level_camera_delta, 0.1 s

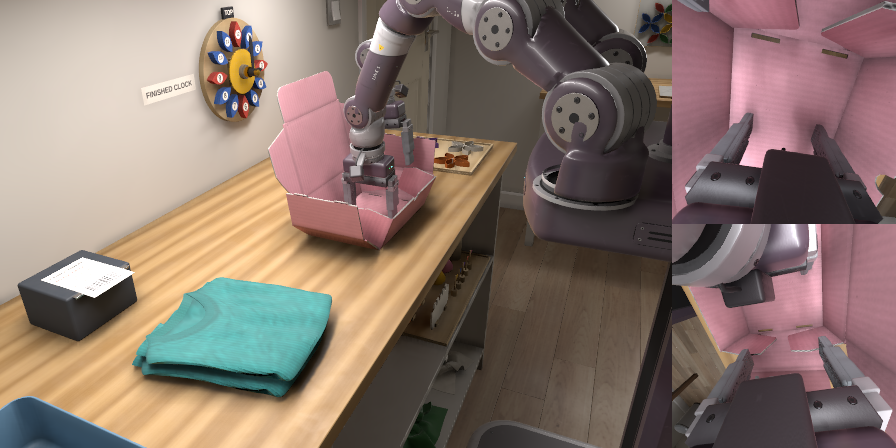R 100 397 1152, 12 99 -7, -88 14 45, 94. L 60 476 1053, 6 99 11, 88 0 -47, 84. Base. Camera 492, -1 43 90, 100 3 0

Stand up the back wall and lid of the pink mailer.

R514509493496500493493 L500511499500499499501
